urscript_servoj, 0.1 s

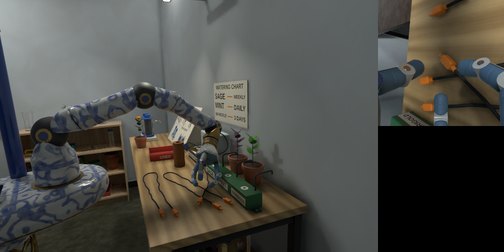R joints 25 66 16 61 -51 97 -35, 473 -296 59, -64 -46 -61, 50 35 -79, 45, tips 0 -30 146, 27 15 146, -26 15 146. Torso joints 523. Base. Camera 37 -853 384, 57 81 -17, 81 -58 -5
servoj([0.4436, 1.1450, 0.2780, 1.0721, -0.8924, 1.6886, -0.6057])
rq_move(175)
set_thumb([0.000, -0.030, 0.146])
set_index([0.027, 0.015, 0.146])
set_middle([-0.026, 0.015, 0.146])
set_torso([0.523])
set_base([0.000, 0.000, 0.0000])

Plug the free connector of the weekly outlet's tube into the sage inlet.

servoj([0.4525, 1.1372, 0.2751, 1.1077, -0.8984, 1.6623, -0.5965])
rq_move(190)
set_thumb([0.000, -0.026, 0.146])
set_index([0.024, 0.013, 0.146])
set_middle([-0.023, 0.014, 0.146])
